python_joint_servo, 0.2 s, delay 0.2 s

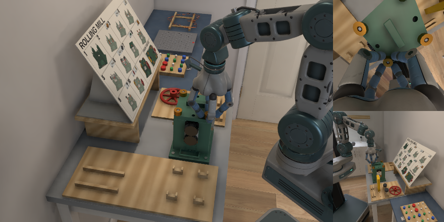R joints -83 74 -3 125 0 58 141, 358 215 173, 0 0 -100, -66 -75 0, 27, tips 0 -23 158, 22 0 157, 0 23 157, -24 0 158. Torso joints 589. Base. Camera -187 835 849, 60 -49 -63, -63 -77 0
arm.servo_j([-1.457, 1.285, -0.058, 2.184, -0.004, 1.013, 2.462])
arm.gripper.move(0.027)
arm.move_thumb(0.000, -0.023, 0.158)
arm.move_index(0.022, 0.000, 0.157)
arm.move_middle(0.000, 0.023, 0.157)
arm.move_ring(-0.024, 0.000, 0.158)
torso.move(0.589)
base.move(0.000, 0.000, 0.000)

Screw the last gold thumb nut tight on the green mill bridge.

arm.servo_j([-1.479, 1.309, -0.045, 2.169, -0.007, 1.018, 1.480])
arm.gripper.move(0.030)
arm.move_thumb(0.000, -0.025, 0.158)
arm.move_index(0.024, 0.000, 0.157)
arm.move_middle(0.000, 0.024, 0.157)
arm.move_ring(-0.025, 0.000, 0.158)
